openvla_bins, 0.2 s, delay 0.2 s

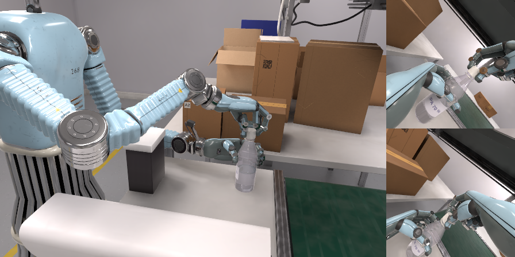R 165 9 851, 16 90 40, 95 -26 20, 23, tips 16 71 126, 26 110 127, 6 111 128, -10 64 58, -22 63 51. L 169 90 887, 27 39 -88, -96 10 -25, 62, tips 16 -43 128, 25 -122 128, 6 -122 128, -11 -123 122, -27 -121 107. Camera 542, 2 -92 -40

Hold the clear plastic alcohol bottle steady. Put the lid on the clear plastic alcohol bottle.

128 127 129 127 176 148 19 128 128 128 128 128 128 128 128 128 128 128 128 128 128 128 128 128 128 128 128 128 112 128 128 128 128 128 128 128 128 128 128 128 128 128 128 128
